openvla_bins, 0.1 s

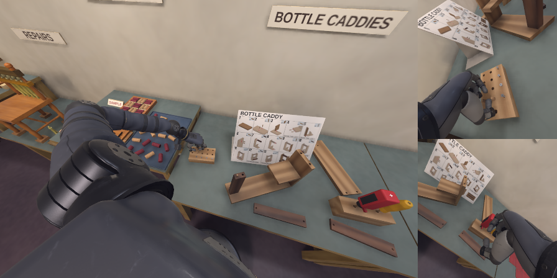R 545 251 325, 0 63 78, 20 -76 62, 7, tips 18 31 106, 18 63 108, 7 44 74, -10 40 66, -21 39 59. L -66 67 812, 0 63 78, -99 12 -10, 7, tips 18 -31 106, 18 -63 108, 6 -44 74, -10 -40 66, -22 -39 59. Base. Head 40 51. Camera 725, 0 -63 -77

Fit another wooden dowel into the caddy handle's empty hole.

128 128 128 128 128 128 19 128 128 128 128 128 128 128 128 128 128 128 128 128 128 128 128 130 129 128 129 129 20 128 128 128 128 128 128 128 128 128 128 128 128 128 128 128 128 128 128 128 128
